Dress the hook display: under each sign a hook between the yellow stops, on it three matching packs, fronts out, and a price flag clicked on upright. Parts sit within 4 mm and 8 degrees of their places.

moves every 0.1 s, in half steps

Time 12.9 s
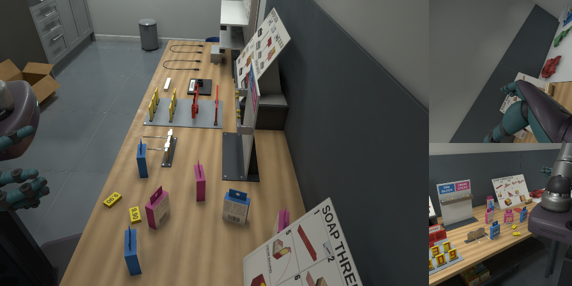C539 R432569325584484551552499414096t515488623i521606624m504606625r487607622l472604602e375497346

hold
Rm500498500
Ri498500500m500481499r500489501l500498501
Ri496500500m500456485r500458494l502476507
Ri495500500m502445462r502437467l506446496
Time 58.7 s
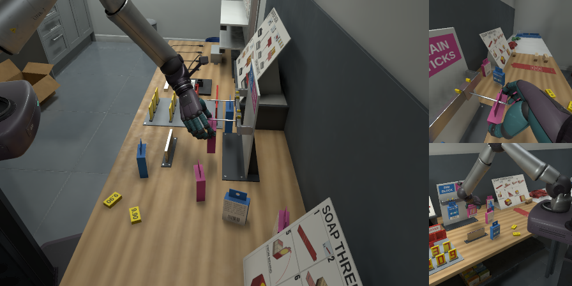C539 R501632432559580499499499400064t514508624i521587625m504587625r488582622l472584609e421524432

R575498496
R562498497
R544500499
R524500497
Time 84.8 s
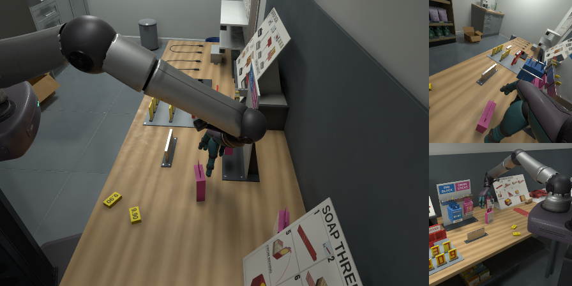C539 R496637399470595494481500598096t515489623i522604625m505605625r487565617l478550599e443547374

Rr501535506l494553504
Rr501514498l499523495
Rr500508499l501509496
R496512500t500509501i500490501m500489500r500498499l501500500
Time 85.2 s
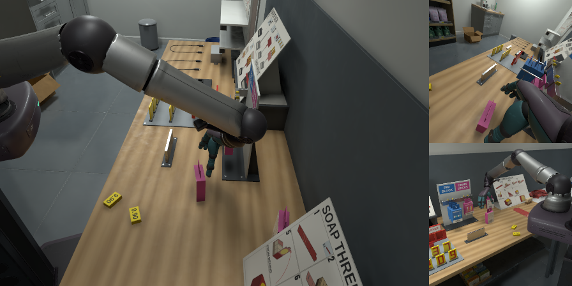C539 R496637399470595494481500598096t515488623i521605624m504606625r487604622l472600604e443547374

R488536500r500496500l500496502
R481558500t500508501i500494500m500496500
R477566498500498500500t500502501m499500500r500495500
R479562497t500508501i500497501m500498500r500491500l500496502
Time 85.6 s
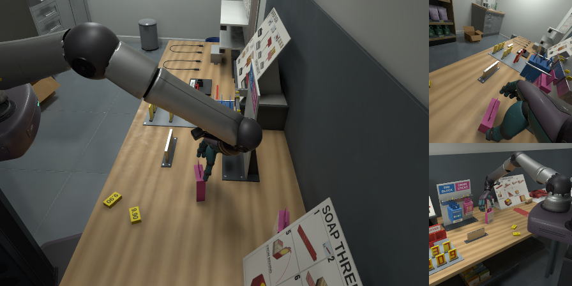C539 R494645399470595494481500598085t515497625i521596625m504598626r487599622l472597606e444550373

R481554495t500504500i500495500m500496500r500497500l500500501
R485542498t500501499m500495500r500496500l500499501
Rt500498500i500501500m500500499l500498501
Rt500508500i500497500m500497499
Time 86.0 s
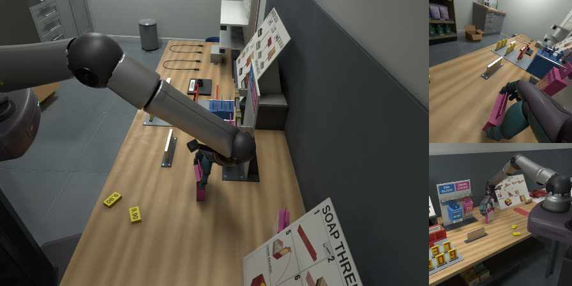C539 R492653399470595494481500598077t515501625i521592625m504593625r488593622l472595607e445554373

R497500499t500500499i500499500m499500500
Rt500505500i500496500m500498500r500496500l500496501
Ri500497500m500495501l500496501
Rt500504500i500496500m500489500r500495500l500495501
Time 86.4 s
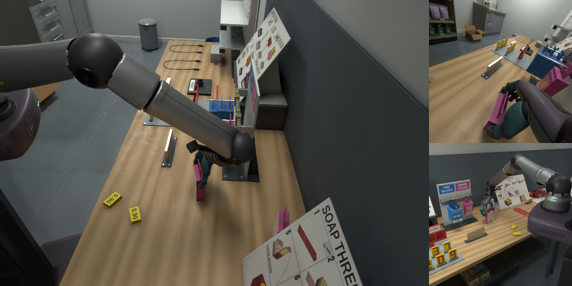C539 R491653399470595494481500598070t515505625i521589626m504591625r488589622l472590609e445554373

Ri500501500m500495500r500495500l500495501
Rt500501500i500499500m500501500l500497500
Rt500511500i500496500m501500500
Rt501519499i500490500m500496499
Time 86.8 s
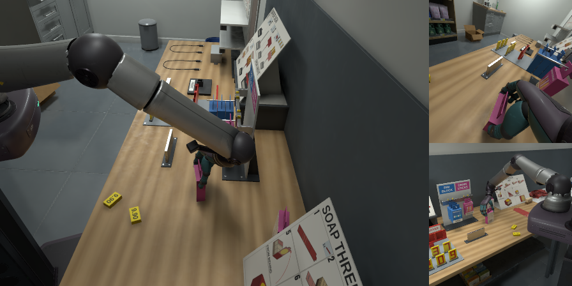C539 R491653399470595494481500598067t515506625i521588626m504589625r488584622l472585609e445554373

Rt501521498i500489500m500494499
Ri500488500m500493500
Rt501521498i500485499m500490499r500497500l500497500
hold
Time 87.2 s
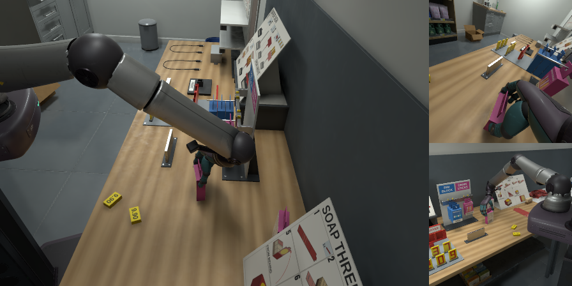C539 R491653399470595494481500598064t515509624i521588625m504588625r488584622l472585609e445554373

Rr500497500
hold
hold
R498470501500502500500
R498444501500504500500
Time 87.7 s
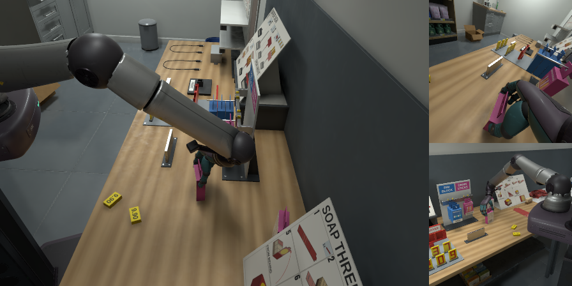C539 R491653399470595494481500598064t515509625i521587625m504587625r488581622l472583609e444553373

R498434504499518503500
R496446509499532506500
R497466514499542506500e484452493
R495482515499546506500
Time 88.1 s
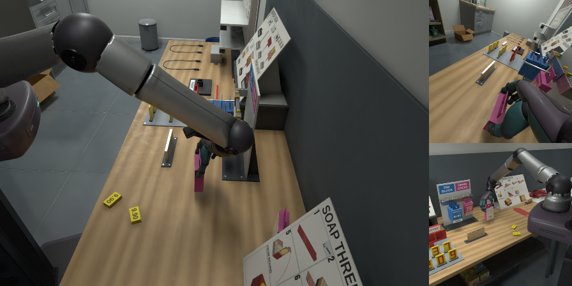C539 R491643400467594498496500600064t515509625i521587625m504587625r488581622l472583609e442544371

R495490515498548504500
R494492513496548505500
R495492515496548505500
R495492515496548505500
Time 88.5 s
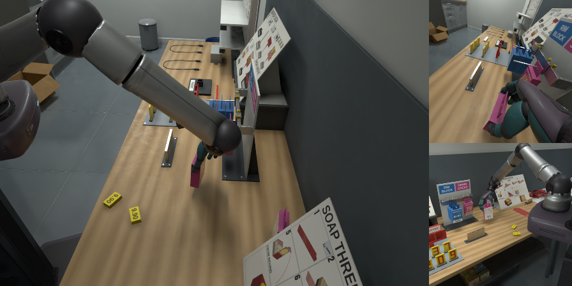C539 R491642403465593506524503597064t515509625i521587625m504587625r488581622l472583609e439537370

R495494515496548505500
R495492515495548503500
R494492513495546503500
R494492513495546503500
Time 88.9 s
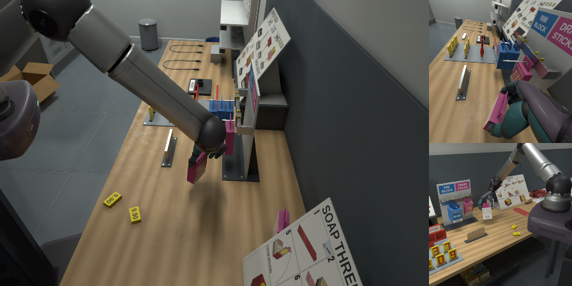C539 R490641406465593514550506586064t515509625i521587625m504587625r488581622l472583609e435530369

R494492513495548503500
R493492516495548503500
R493492516494548501500
R493492516494548501500
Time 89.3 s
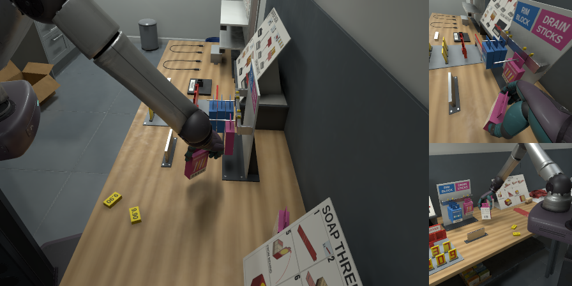C539 R490640409468593520572510568064t515509625i521587625m504587625r488581622l472583609e432523371

R493492516494548501500
R493492516494548501500
R493492516493546500500e481468526
R493492516493546500500
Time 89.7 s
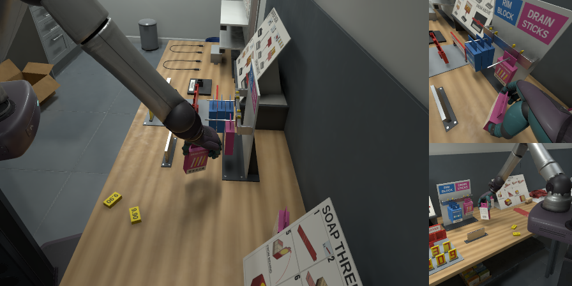C539 R489639411473593525587513547064t515509625i521587625m504587625r488581622l472583609e428517373

R491494515493546500500
R491492515493548500500
R491492515493548500500
R492492517493548500500
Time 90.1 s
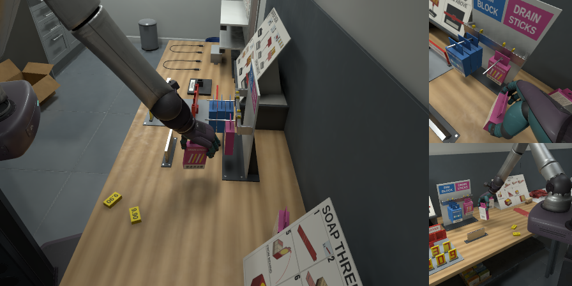C539 R488638414481594528598514517064t515509625i521587625m504587625r488581622l472583609e425513377

R493492516493548497500
R493492516493546497500
R492492514493546497500
R492494517493546497500
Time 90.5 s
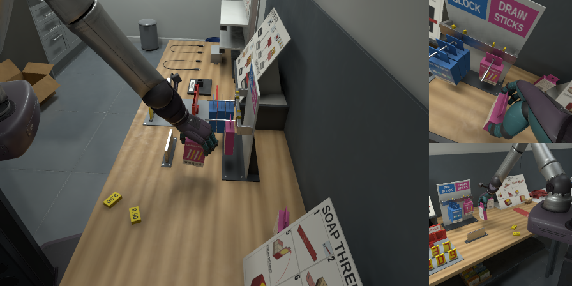C539 R488637417491596528598513488064t515509625i521587625m504587625r488581622l472583609e423511377

R491494520493548497500
R491494520493548497500
R492492517493548497500
R492492517495546496500
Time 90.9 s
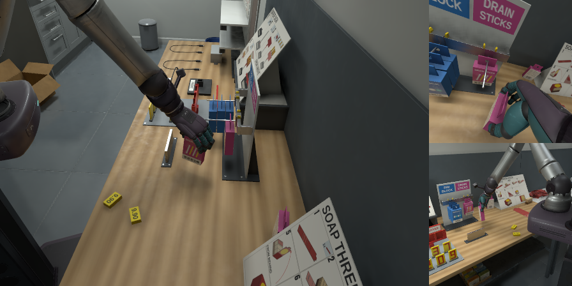C539 R487636420500597526591510460064t515509625i521587625m504587625r488581622l472583609e424511383

R492492517495546496500
R492492517495548496500
R492494517495548496500
R493494519496548493500e512514538
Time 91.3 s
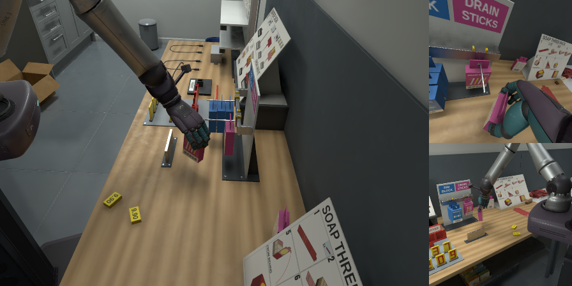C539 R487635423510597522576507436064t515508625i521587625m504587625r488581622l472583609e424511390

R493494519496546493500
R493494516497548495500
R493492516497548495500
R493492516497548495500
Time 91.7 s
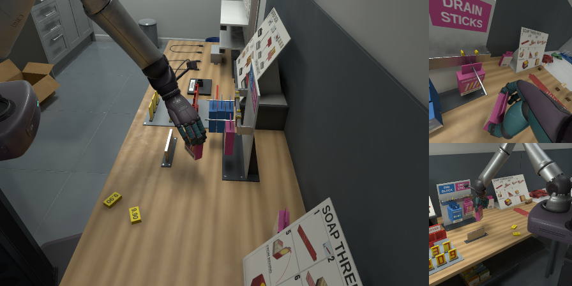C539 R486634426519597516555503417064t515508625i521587625m504587625r488581622l472583609e426514396

R493494519499546494500
R494494518499546494500
R494494518499548494500
R494494518499548494500
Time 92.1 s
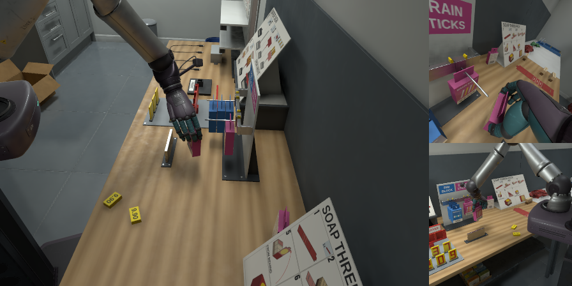C539 R486633429526596509530500405064t515508625i521587625m504587625r488581622l472583609e428518403

R496494517501546494500
R500494514501542494500
R512494511500532496500
R523496507501522497500
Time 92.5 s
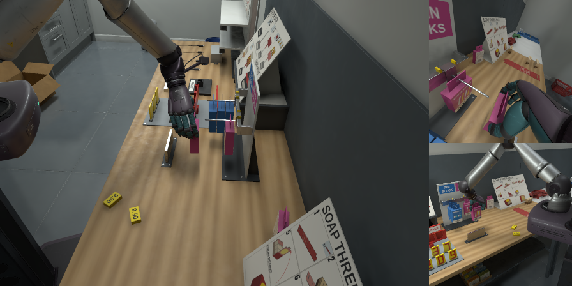C539 R486632432530595501505500400064t515508625i521587625m504587625r488581622l472583609e430522408

R524498501
R518498498500506500500
hold
R503496498
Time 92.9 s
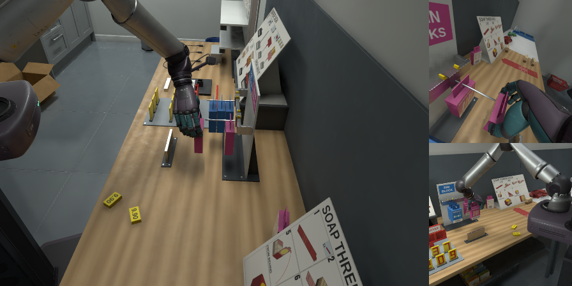C539 R490632432530595500499500400064t515508625i521587625m504587625r488581622l472583609e432524409

hold
hold
R499498498
hold
R501500497i499487499m501492499
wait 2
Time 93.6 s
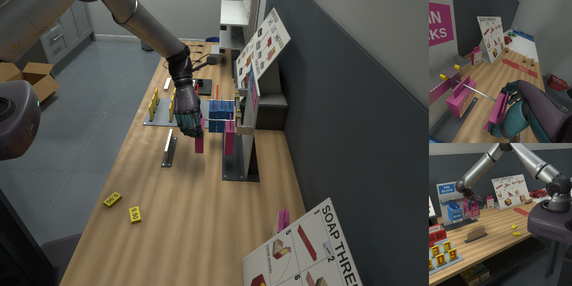C539 R490632432530595500499500400064t515509625i521587625m504587625r488581622l472583609e432525409

hold
hold
R512498500502500499500
R526496500
R540498501
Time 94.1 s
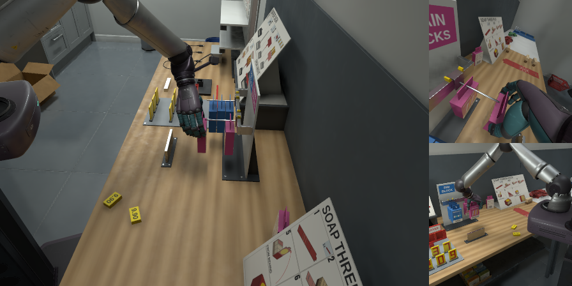C539 R493632432531595500499500400064t515509625i521587625m504587625r488581622l472583609e432525409

R546498498
R554498497
R562496497
R557500497
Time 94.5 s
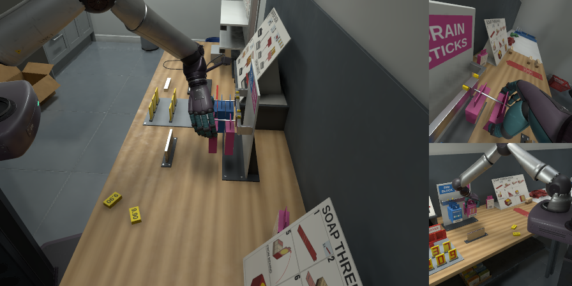C539 R503632432531595500499500400064t515509625i521587625m504587625r488581622l472583609e435530409

R546500498
R524500497
hold
R501498497
hold
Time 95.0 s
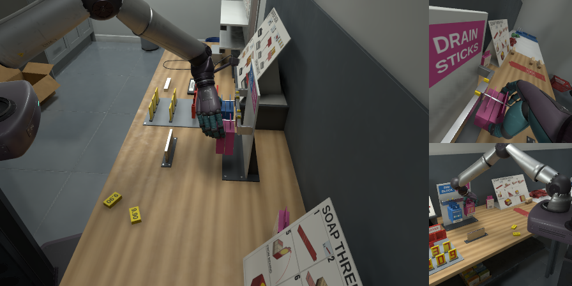C539 R507632432531595500499500400064t515509625i521587625m504587625r488581622l472583609e437533410

hold
R499500498t501511500i500493500m500496500
Rt499500500i500499500m500499500
Rt500498500i500502500m500502500r500502500l500502500
Rt500497500i500504500m500504500r500505500l500505500
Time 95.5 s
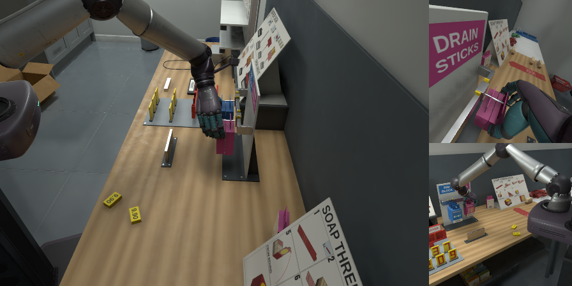C539 R507632432531595500499500400068t515506625i521589625m504589625r488582622l472584609e437534410

Rt500491500i500509500m500510500r500516500l500511498
Rt500491500i500508500r500514500l501510498
Rt500494500i500504500m500504500
Rt500499500
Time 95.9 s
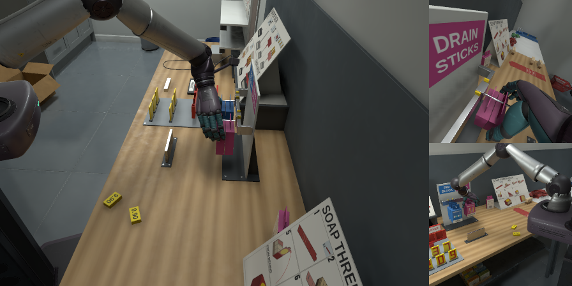C539 R507632432531595500499500400085t515497625i521597625m504597625r488596622l473595607e437534410

R494500499l500502499
R472500496m500499500
R443498495t500505500i500493500m500494500r500495500l500495502
R410496495499494503500t500511500i500487500m500488500r500489500l500488502
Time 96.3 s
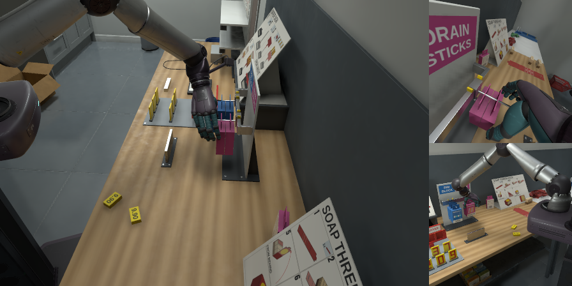C539 R502632432531595500499500400078t515500625i521592625m504593625r488594622l473592608e436531409

R391496492497488507500i500487500m500488500r500489500l500488502
R401496484493476511500t500510500i500489500m500488500r500489500l500495500
R427496470490468514500t500509500i500495500m500495500r500495500l499497500
R474496450486462516500t500503500i500496500m500495500r500495500
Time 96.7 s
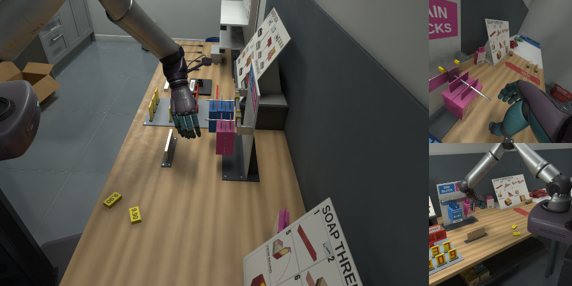C539 R486632429525597500514496401052t515513625i521580625m504581625r488582622l472582609e431522407

R512496432486460516500t500502500r500497500
R544494416487460517500i500499500m500499500
R561494408487460517500t501508499i500496500m500498499
R571492402486460516500t500502500i500498500m500499500
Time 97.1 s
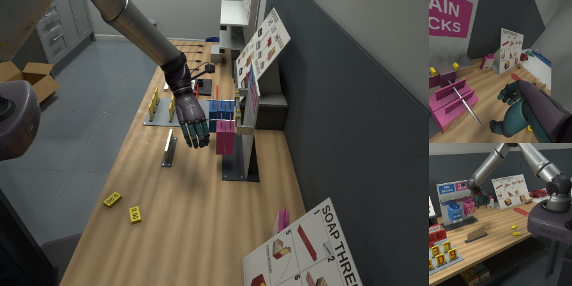C539 R493631415515599497538491408046t515517624i521576625m504578625r488579622l472581609e430519399

R577492400486458516500t500510499i500495500m500497500
R579492399488458515500t500498500i500502500m500501500
R581494398488460515500t500498500
R581494398488460515500
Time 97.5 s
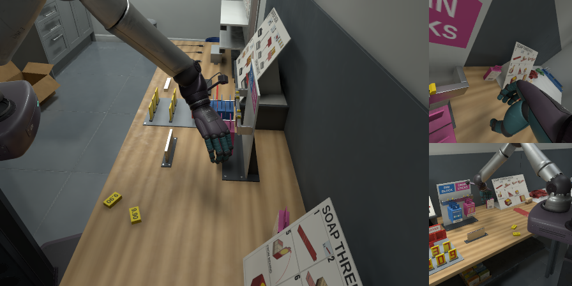C539 R505631400508599493558490419045t515517624i521577625m504578625r488579622l472581609e431520389

R583494399486460516500
R582494400486458516500
R583496402488458515500
R584498408488460515500
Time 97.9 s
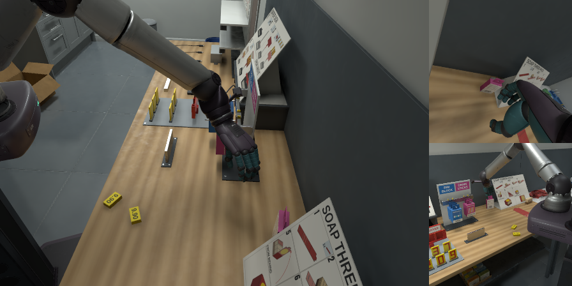C539 R521630380500599485579491439047t515516624i521578625m504579625r488579622l472581609e433524378

R584504415488460515500
R587512425487460513500
R588518434487460513500
R591526449487460513500
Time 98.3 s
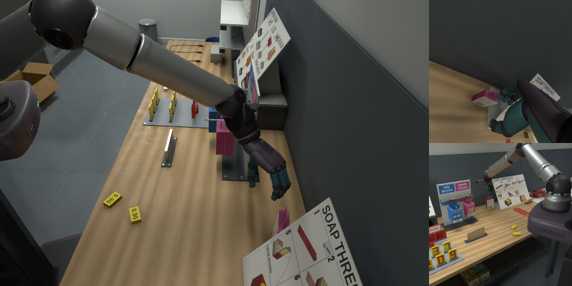C539 R536632367495597477591495460047t515516624i521578625m504579625r488579622l472581609e437535370

R587532462488462515500
R571534477490470511500
R550530490494478506500
R529520498497486502500
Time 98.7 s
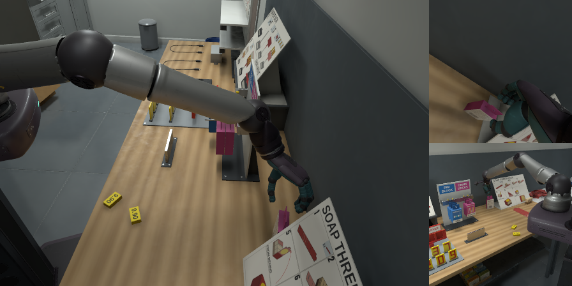C539 R548637363493595471597500476047t515516624i521578625m504579625r488579622l472581609e443551368

R515510502
R507504503
hold
R499498503500500500500
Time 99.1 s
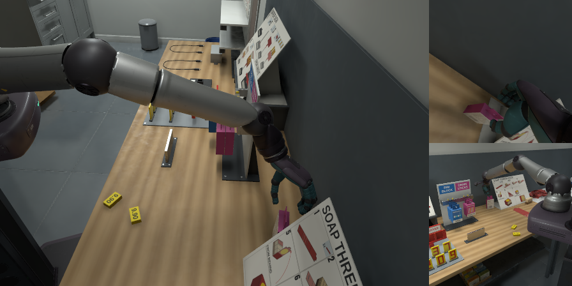C539 R550639363494595470598500478047t515516624i521578625m504579625r488579622l472581609e444555369

R498498501
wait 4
R497498502
hold
hold
R496496500
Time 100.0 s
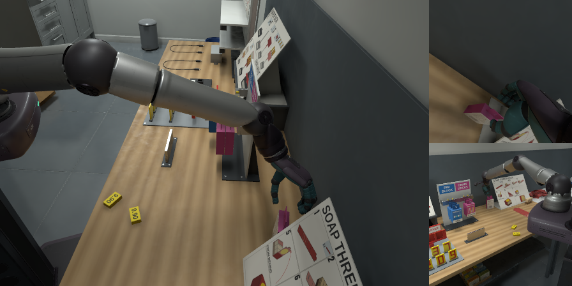C539 R550639363493595470598500478047t515516624i521578625m504579625r488579622l472581609e444555369

hold
hold
R496522493t500503500i500496500m500496500r500496500l500496500
R493546485500498500500t500506499i500497500m500499500
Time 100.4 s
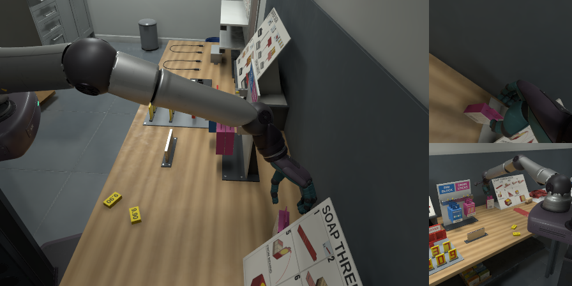C539 R550639363494595470598500478046t515516624i521577625m504578625r488578622l472580609e444555369

R490564480t500503500i500497500m500496500
R492564479t500505500i500498500m500499500r500495500l501495500
R492556484t500503500i500496500m500496500r500495500
R493550485t500503500i500496500m500496500
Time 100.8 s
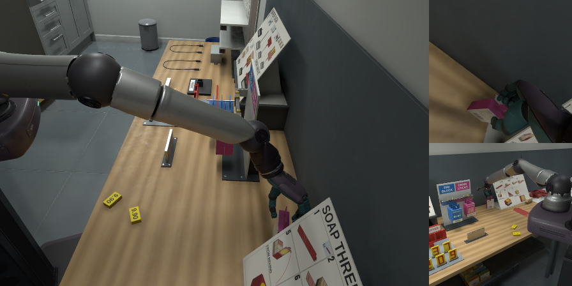C539 R549650359493595470598500479037t515522624i521573625m504574625r488572622l473574609e445562368

R495532491t500499500i500499500m500499500
Rt500508499i500496500m500499500
Rt500499500i500499500
Rt500506499i500496499m500498500r500496500l500495500
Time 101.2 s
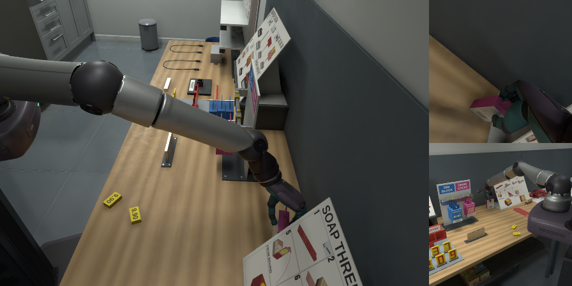C539 R549654358494595470598500479029t515526624i521569625m504572625r488571622l473573609e445565368

Rt500502500i500496500m500496500r500495500l500496500
Rm500490500r500494500l500495500
Rt500500501i500501500m499500500r500498500
Rt501509498i500497499m500501499r500498499
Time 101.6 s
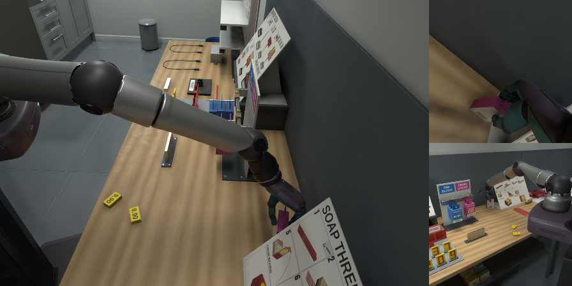C539 R549654358494595470598500479026t515525624i521567625m504566625r488566622l473568609e445565368

Rt502518495i500493498m500501499
Rt502519494i500491498m500497499r500496499
R497498499t501518495i499488497m500495499l500498500
Ri499487497
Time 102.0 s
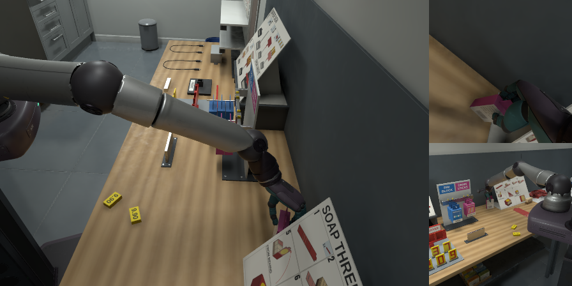C539 R548654358494595470598500479023t516530623i521568625m504568624r487566622l473567609e445565368

Rr500495499l500498500
hold
Rt500518494
R496494500
R494470501500502500500
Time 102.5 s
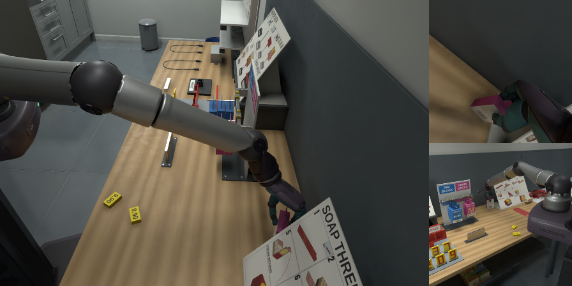C539 R548654358493595470598500479023t516529624i520567625m504567624r487565622l473565609e445565367

R487446501500508500500
R465442505500520500500
R441460511500534500500
R422480515500544500500e492432526
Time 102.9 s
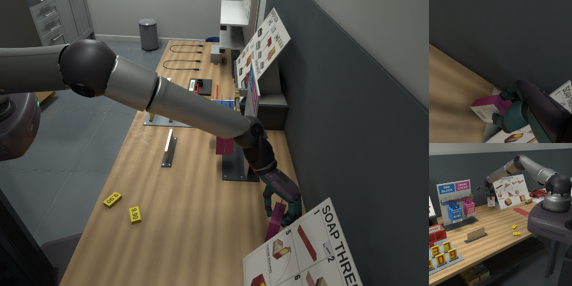C539 R542646359490595472594500466023t516529624i520567625m504567624r487565622l473565609e443555367

R418492516500548500500
R415498515498550501500
R415500515498550501500t499518494
R416500517498550501500
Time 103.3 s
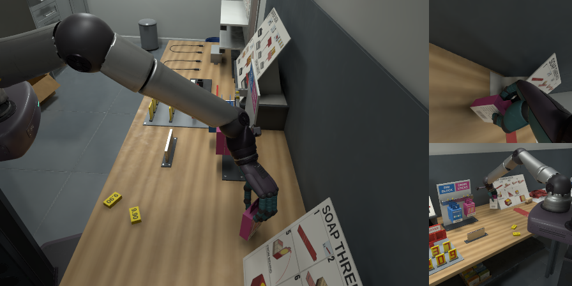C539 R528646362482595475580500441023t516529624i520567625m504567624r487565622l473565609e442545372

R419500522500548500500
R421502528500548500500
R423504531500550500500
R426504536501550502500
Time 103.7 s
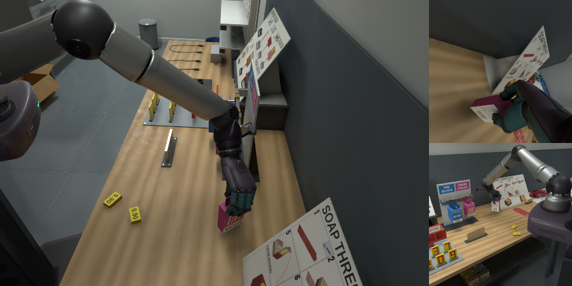C539 R514647366477595482560499420023t516529624i520567625m504567624r487565622l473565609e441541375

R428504540499550503500t498517495i500487496r501495499
R430506543499548503500
R432506547501548502500
R436506552500548500500
